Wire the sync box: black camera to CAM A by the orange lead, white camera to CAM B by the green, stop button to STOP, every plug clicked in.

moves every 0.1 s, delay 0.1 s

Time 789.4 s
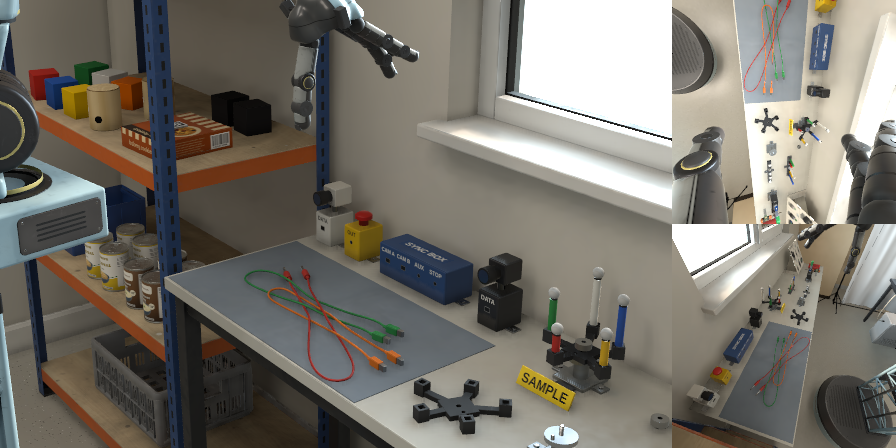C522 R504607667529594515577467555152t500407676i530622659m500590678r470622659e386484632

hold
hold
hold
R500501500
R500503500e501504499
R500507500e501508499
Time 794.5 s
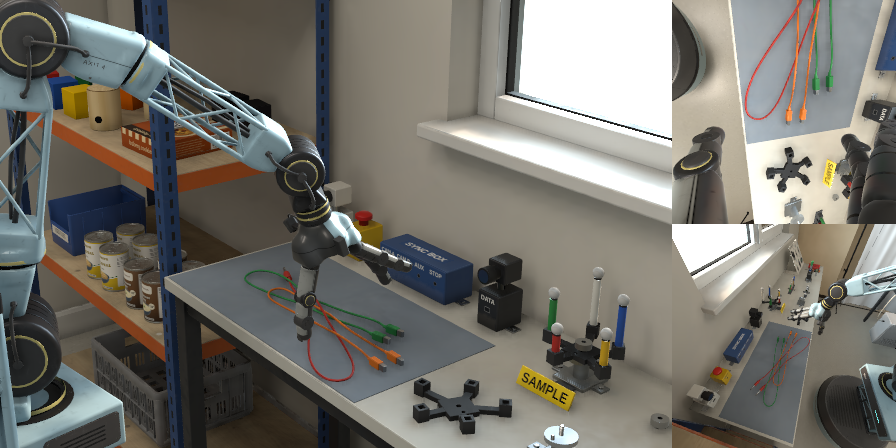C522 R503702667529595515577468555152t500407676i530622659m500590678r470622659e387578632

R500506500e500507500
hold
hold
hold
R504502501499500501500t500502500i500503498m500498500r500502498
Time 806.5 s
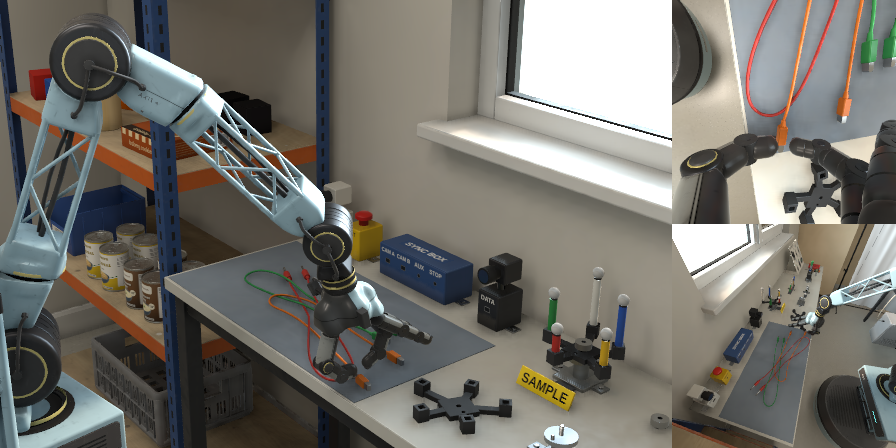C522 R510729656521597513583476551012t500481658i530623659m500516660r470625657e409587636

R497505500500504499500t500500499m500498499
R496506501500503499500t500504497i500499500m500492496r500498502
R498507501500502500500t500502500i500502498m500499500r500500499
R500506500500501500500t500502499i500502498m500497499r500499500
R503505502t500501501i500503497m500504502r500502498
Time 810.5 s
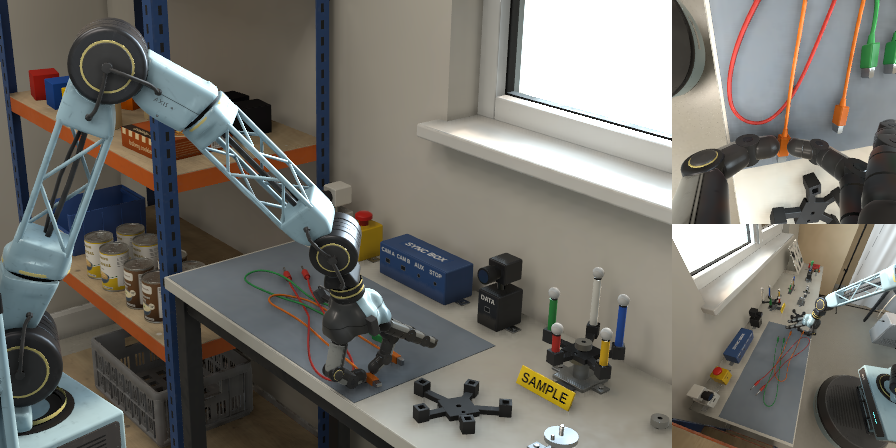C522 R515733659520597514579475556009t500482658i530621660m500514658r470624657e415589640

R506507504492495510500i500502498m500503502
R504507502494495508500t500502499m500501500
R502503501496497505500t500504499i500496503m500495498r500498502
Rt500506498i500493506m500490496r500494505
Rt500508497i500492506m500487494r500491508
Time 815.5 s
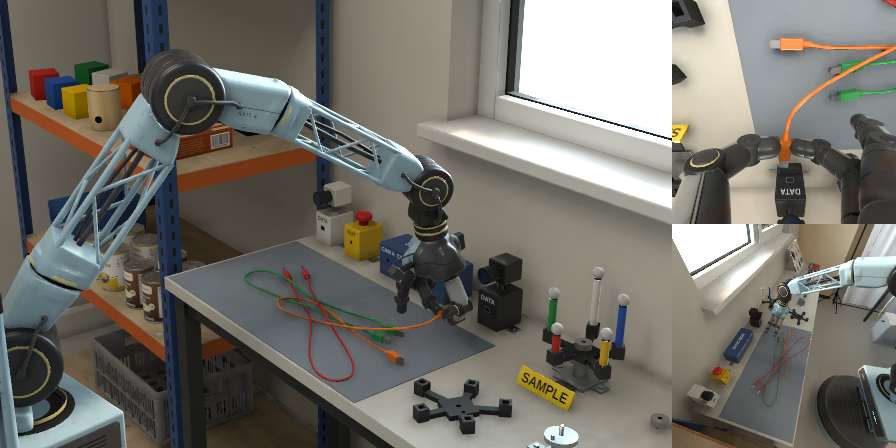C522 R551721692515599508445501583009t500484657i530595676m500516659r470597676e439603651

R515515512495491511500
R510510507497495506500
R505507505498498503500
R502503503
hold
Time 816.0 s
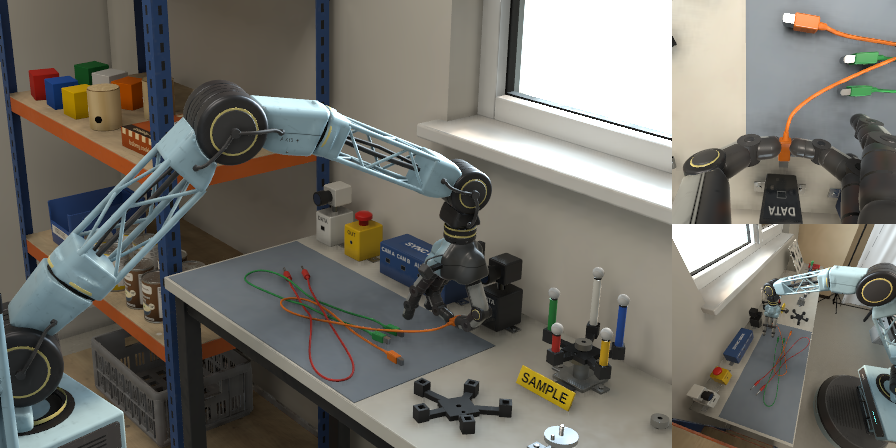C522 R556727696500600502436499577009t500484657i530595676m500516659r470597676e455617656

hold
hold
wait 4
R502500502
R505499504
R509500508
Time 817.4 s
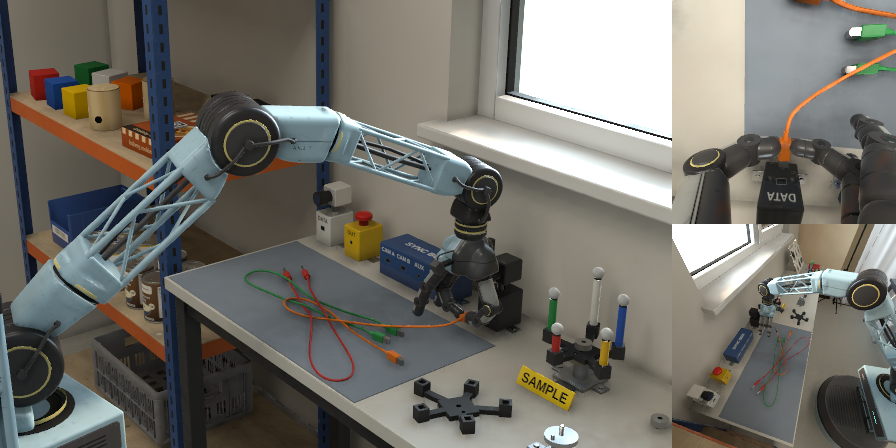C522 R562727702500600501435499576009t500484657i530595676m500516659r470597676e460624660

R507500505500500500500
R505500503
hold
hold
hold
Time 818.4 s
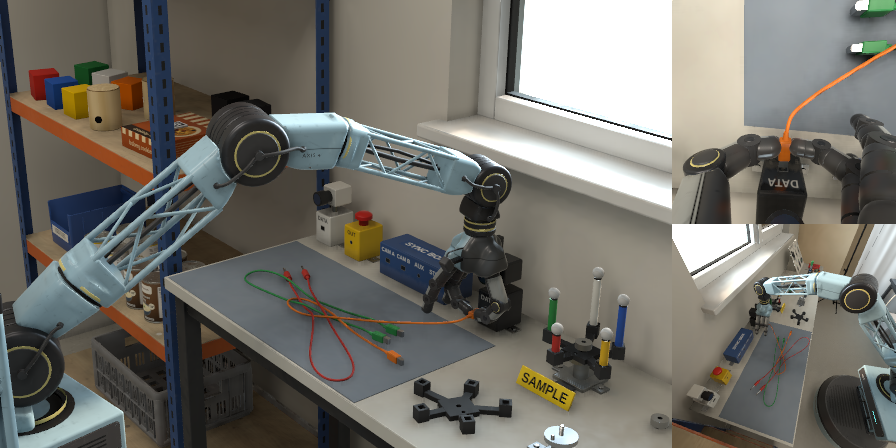C522 R566727705500600501435499576009t500484657i530595676m500516659r470597676e463628662

R504501503
R503500503
R503500503
R503500504
R504500504
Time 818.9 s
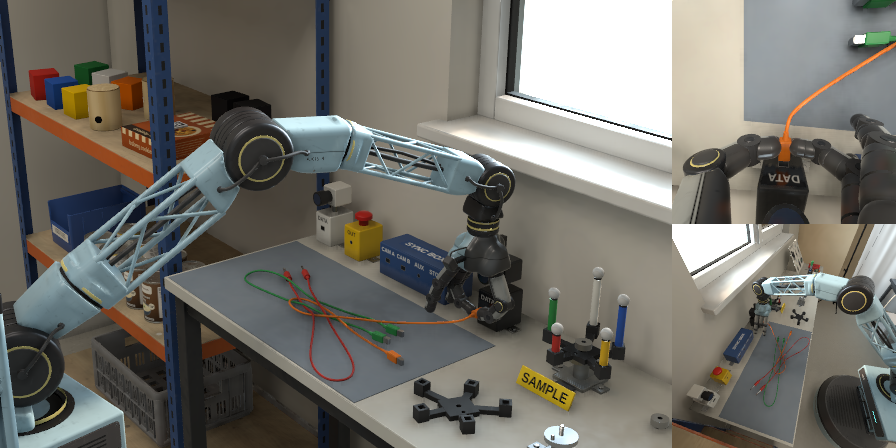C522 R568728706500600501435499576009t500484657i530595676m500517659r470597676e464630663

R504500504
R503500503
hold
R502500503
hold
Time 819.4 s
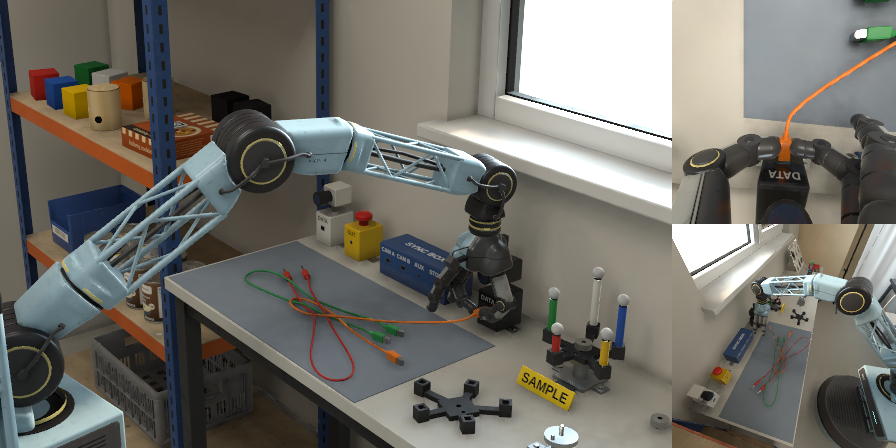C522 R569728707500600501436499576009t500485657i530595676m500517659r470597676e465632663

hold
R501500502t500508495m500487494r500499500
R501500501t500503498m500495498
R500499500t500499500m500499500r500501500
R499499500m500501500r500501500
R497499499500500501500t500499500
R495499497
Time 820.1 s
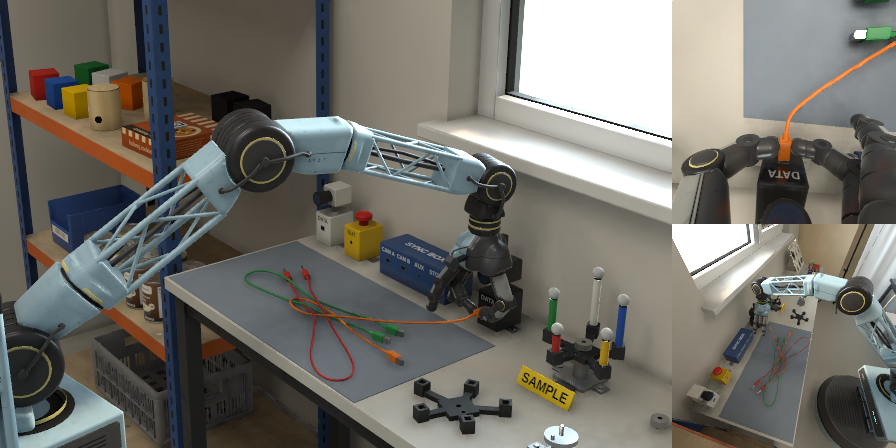C522 R569727707500600501435499576012t500483657i530595676m500518660r470597676e465631663

R493499495501499501500t500497499m500502499
R492498495501499501500m500503499
R493499495501499501500t500497500
R496499497t500497500i500510495m500501500r500509495
R498499498t500498501i500517491m500499501r500516491
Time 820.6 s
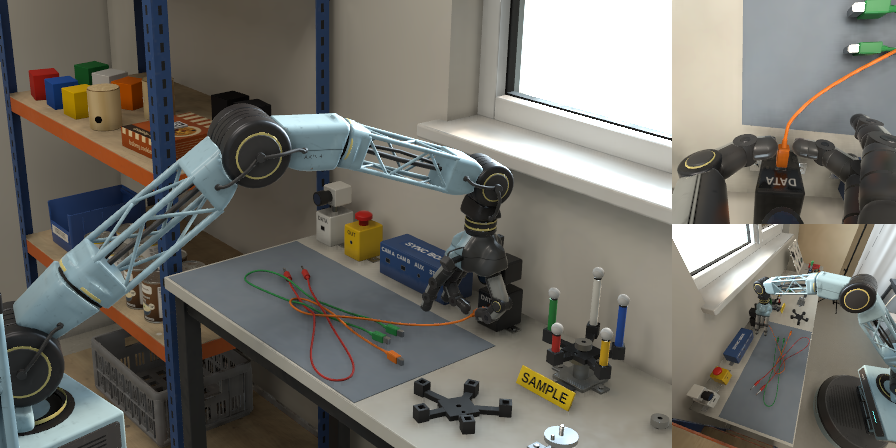C522 R565727705498600502435497576018t500480657i530595676m500521659r470597676e463628661

R499499499500500501500t500498501i500522486m500499501r500516490
Ri500518487r500513491
hold
Ri500508494r500507494
Rt500503500i500505496m500497500r500511491
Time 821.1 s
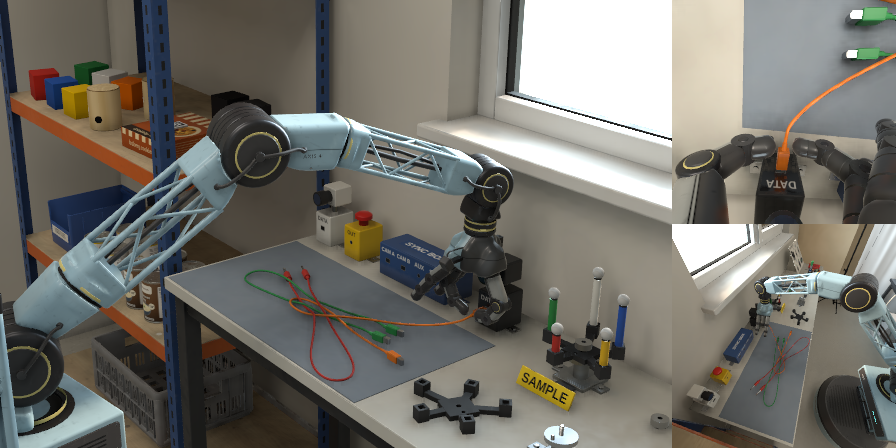C522 R565727704497600502435496575019t500478657i530620661m500520660r470614666e463628661

Rt500505500m500495500
Rm500495500
Rt500504500m500495500
Rt500503500m500495500
R500500500t500503500m500495500
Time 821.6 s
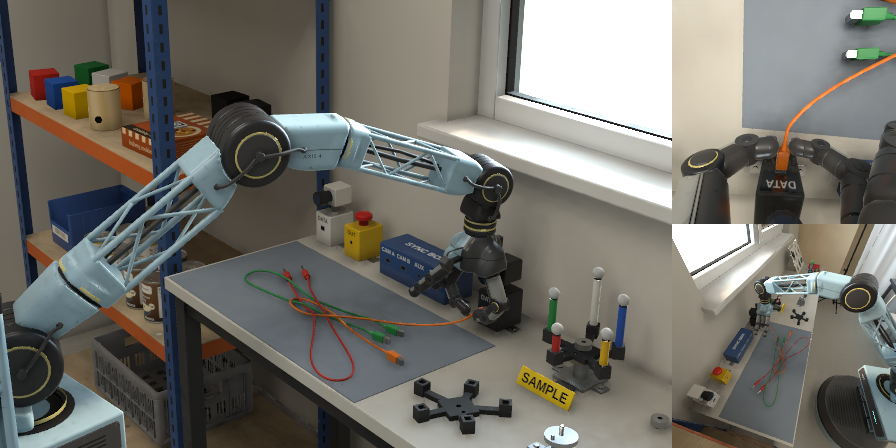C522 R565727705497600502434496575010t500482657i530625657m500515660r470624658e463628661

Rt500504500m500495500
Rt500504500m500495500
Rt500504500m500499500
Rt500501499m500496498
Rt500505496i500496503m500490493r500497502
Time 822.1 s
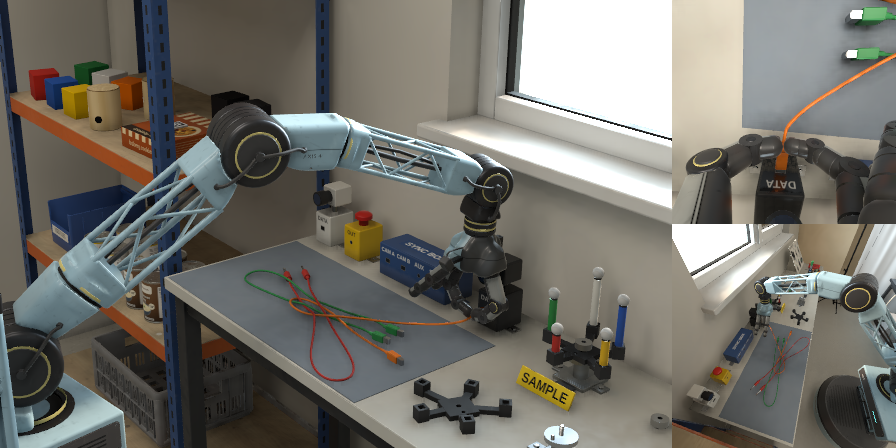C522 R565727705497600502435497575000t500486658i530625657m500510661r470624658e463628661

Rt500508494i500492506m500483489r500493506
Rt500510493i500493506m500482488r500491508
Rt500508495i500492506m500486492r500492506
Rt500509495i500492506m500485491r500494505
Rt500510494i500492506m500483490r500494504
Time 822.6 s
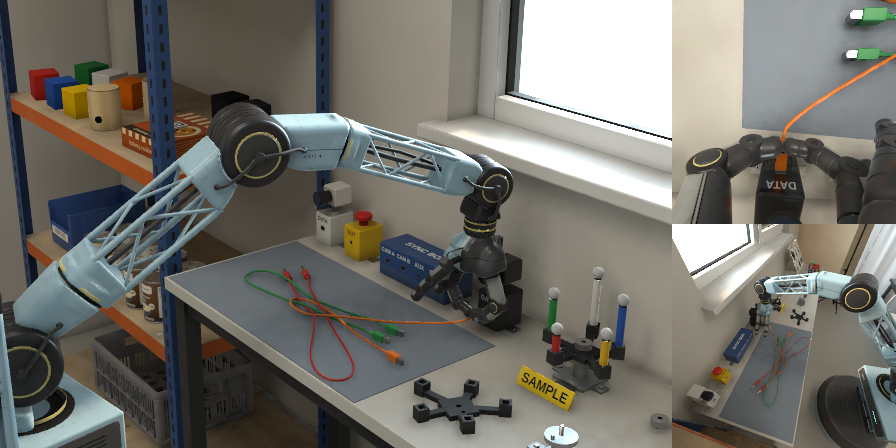C522 R565727704497600502435496576000t500487658i530617664m500508660r470613666e463628661

Rt500511493i500492505m500482488
Ri500492505r500498501
R501500501i500493504
R502500502i500493504
R503500503
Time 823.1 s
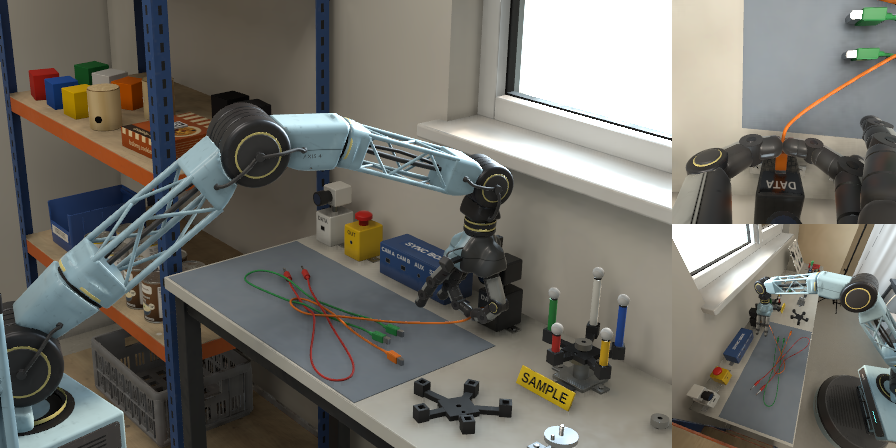C522 R565727704497600502435496576000t500486658i530604672m500508660r470603673e463628661

R504500505
R506500506
R506499507t500512493i500498501m500481488
R506500506
R507499507
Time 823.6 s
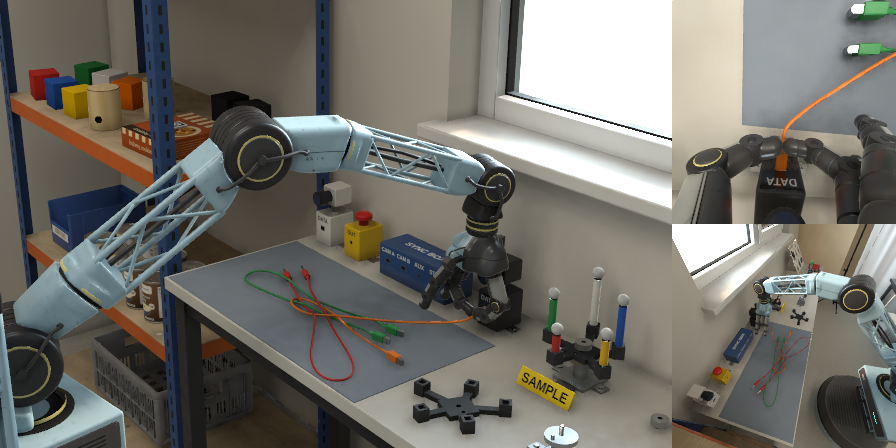C522 R566727705497600502435496576000t500487658i530599675m500508660r470603673e464630662

R507500507
R507500507
R507500507
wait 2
Rt500510494i500502499m500483489r500504498
R505500506t500501497i500512493m500495494r500508494
R504500504t500492500i500516490m500508499r500515489
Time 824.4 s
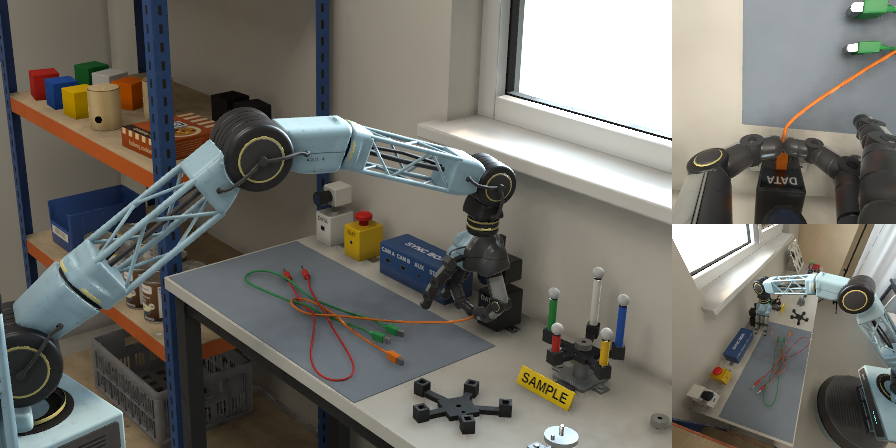C522 R566727706497600502435496576000t500487658i530598675m500509660r470604673e465630662

R502500502t500489501i500522484m500513500r500512491
R500500500t500488502i500515489m500514501r500513490
R499499499t500489502i500511491r500509492
R498497497m500503500
R497493497500500500500t500499500r500503497
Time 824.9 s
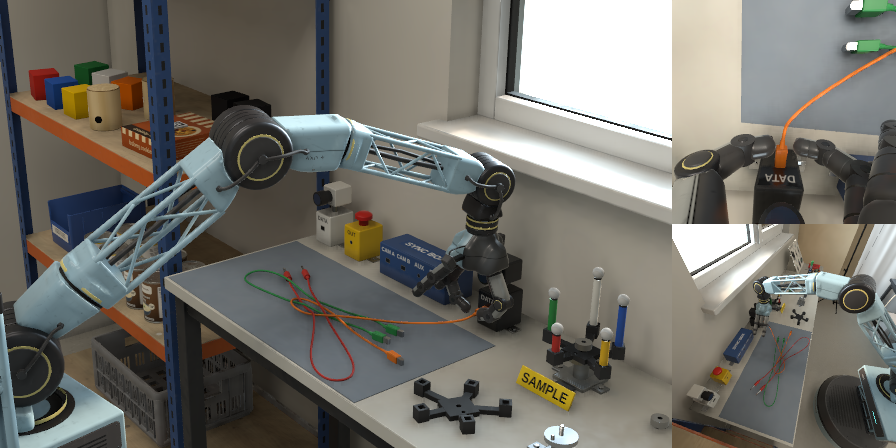C522 R566727706498600502435497576023t500476658i530624658m500522660r470622660e464629662

R497487497501501499500i500503497m500499500
R496482498501502498500t500502499i500505496
R494478496503505494500t500502500
R492477495505508490500t500501500i500503497
R489478492508512486500
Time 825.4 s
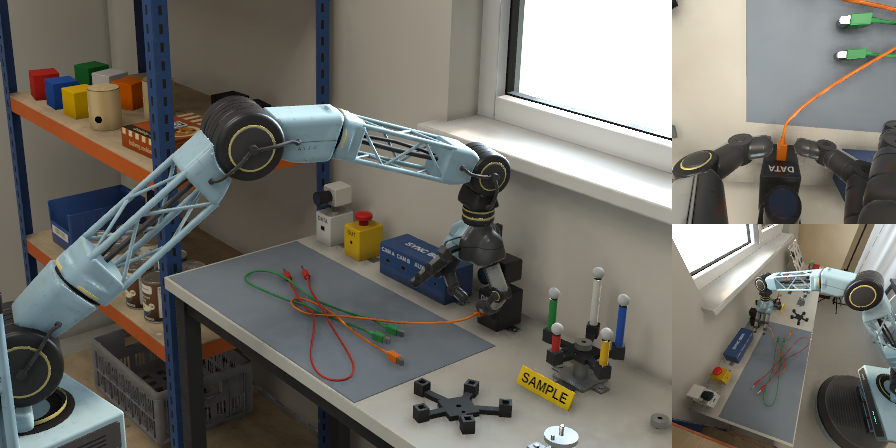C522 R565720705501600504437497578024t500475658i530624657m500522660r470625657e460623659

R487482492510515484500e453455486
R484486490512517483500
R482489488513518483500
R480492485515520485500i500499501
R478494484516521487500
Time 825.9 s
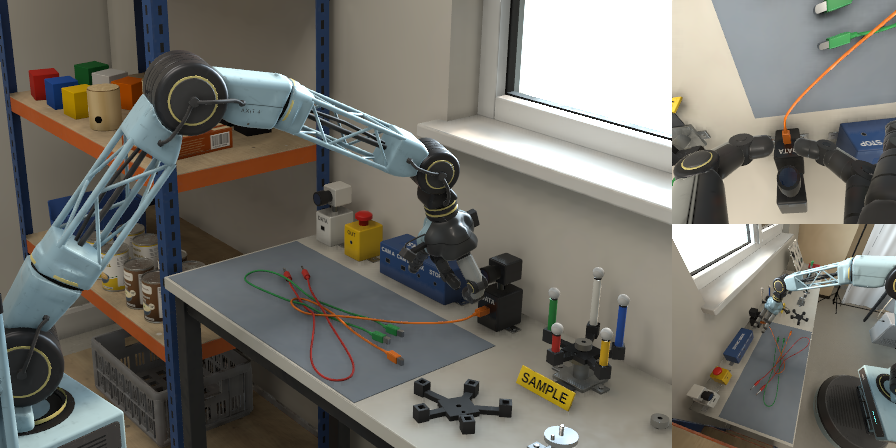C522 R559712700530594517459497591024t500475658i530625656m500522660r470625657e438603652

R477496482516523491500
R476498482516523495500
R475501482515524500500
R475502481514524504500
R475503483511524509500
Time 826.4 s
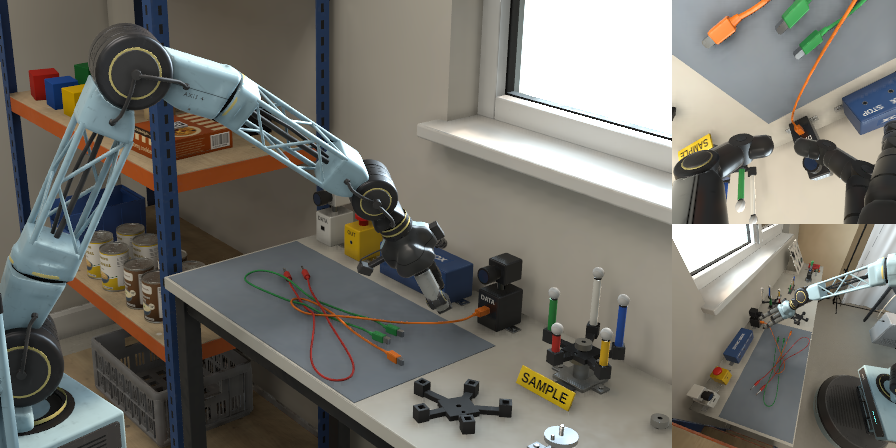C522 R548710692551582525495474596024t500475658i530624657m500522660r470625657e419592645

R477506482509524513500
R478507484507523516500
R480509484504523518500
R482509486502522520500
R484511488500521521500
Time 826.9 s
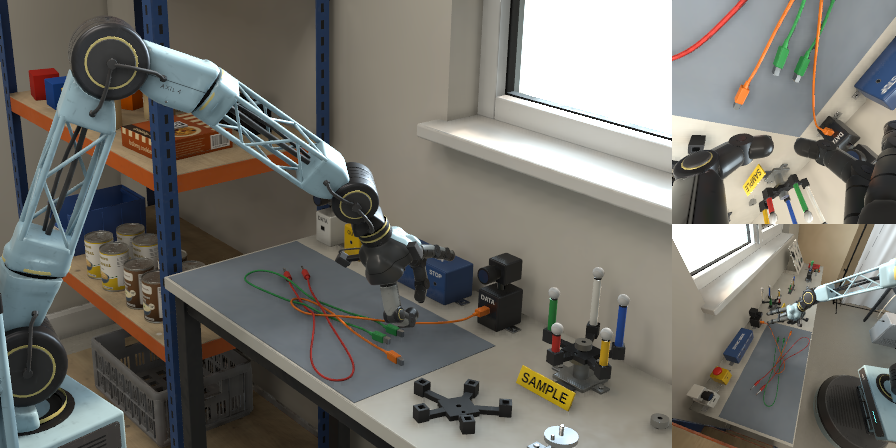C522 R536713683542589519540463584024t500475658i530624657m500522660r470625657e412589647

R487514488498520521500
R489516491496519521500
R491518493495516519500
R494517494495513516500
R496514496497508511500
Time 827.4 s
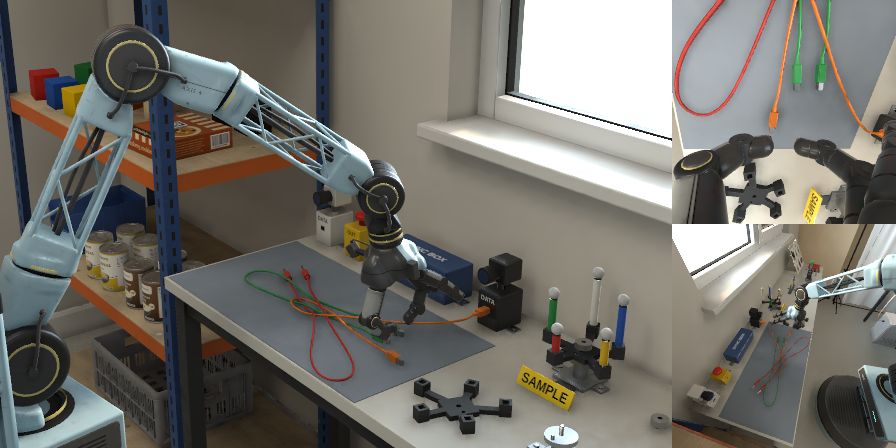C522 R529720677514599507575485564024t500475658i530624657m500522660r470625657e420594655

R498510498498505506500
R498506499
hold
hold
hold
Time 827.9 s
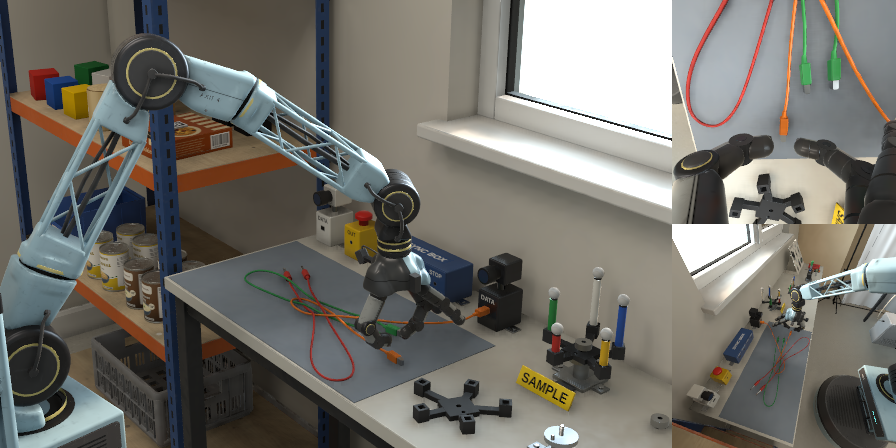C522 R527725676505600503582495557024t500475658i530624657m500522660r470625657e425597659

R499503502
R498506503500500501500
R497512504
R497516503
R497518503
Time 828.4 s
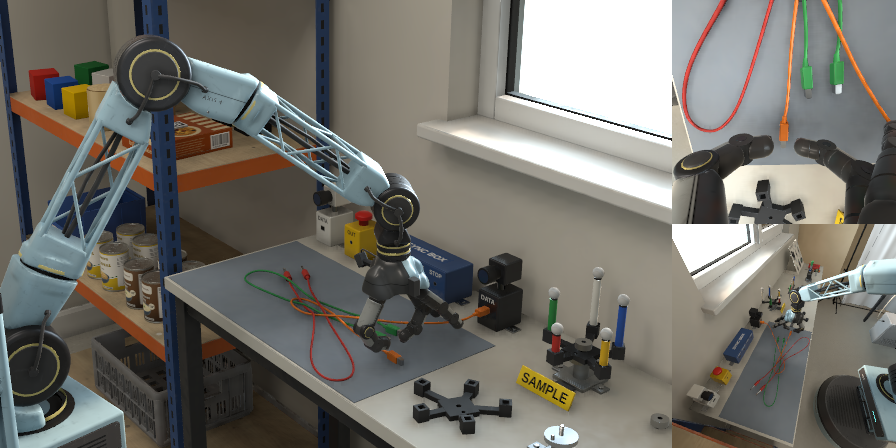C522 R526728677504600503582496557024t500475658i530624657m500522660r470625657e426598660

R498517502
R499514501e504504506
R500511500e503503506
R500507500
R500504500
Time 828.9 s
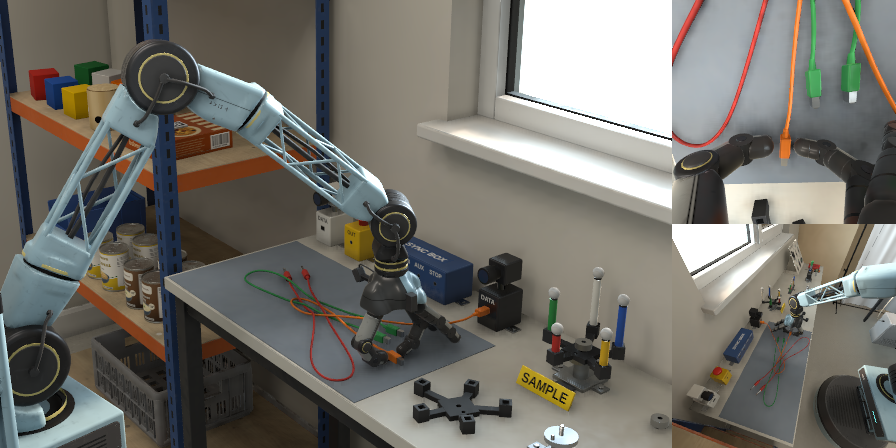C522 R526735678504600503582496557024t500475658i530624657m500522660r470625657e429600662

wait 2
Rt500501500m500498500
Rt500504500m500495500
hold
Rm500495500
Rt500503501m500495500
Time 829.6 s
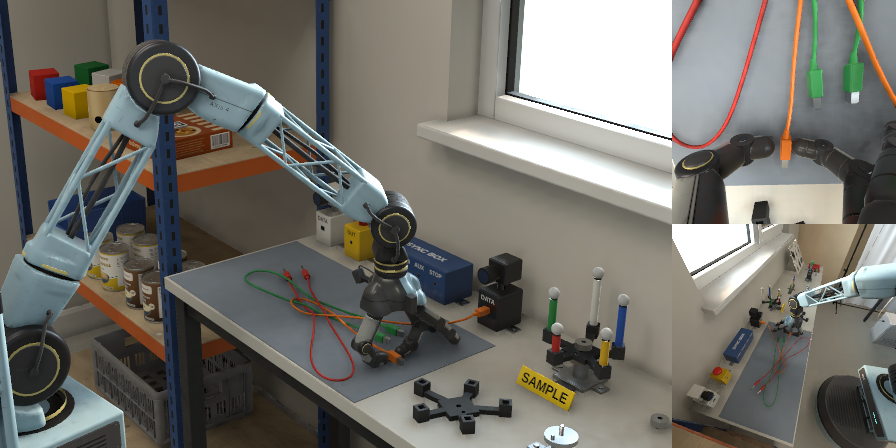C522 R525736678504600502582496557018t500478657i530624657m500519660r470625657e429601663

Rt500503501m500495500
Rt500504500m500495500
Rt500504500m500495500
Rt500501500m500498499
Rt500503499i500497503m500495497r500496503
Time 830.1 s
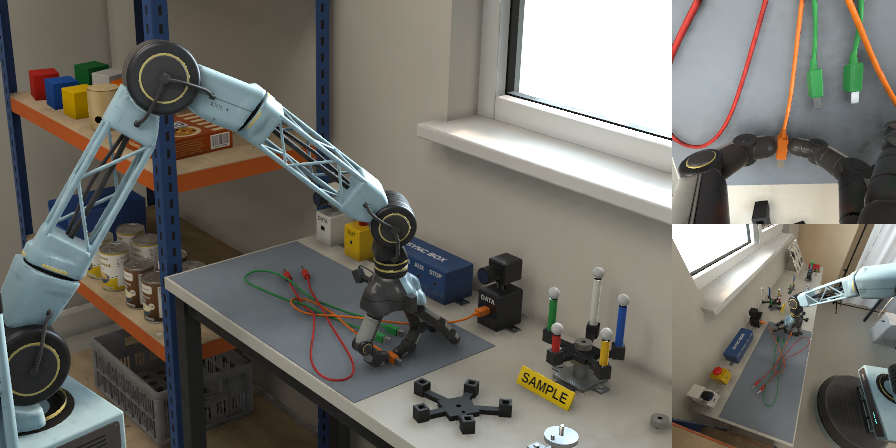C522 R525735678504600502582496557010t500480658i530624657m500513661r470625657e429601663

Rt500505498i500493506m500492496r500493506
Ri500493506m500491496r500492506
Rt500505498i500492506m500492496r500492506
Ri500492506r500492506
Ri500492506r500492505
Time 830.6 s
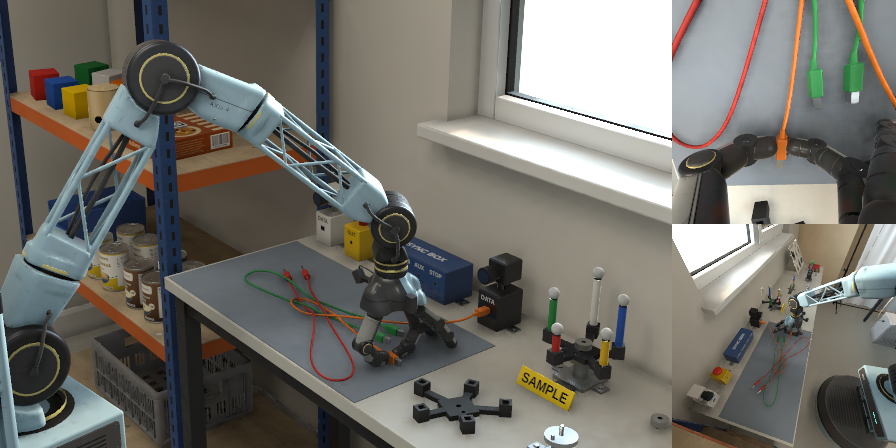C522 R526736678504600502582496557008t500480657i530617663m500512660r470616663e429601663

Ri500492505r500492505
Ri500492505r500492505
Ri500492505r500492505
R499500499i500492505r500492505
R499497499
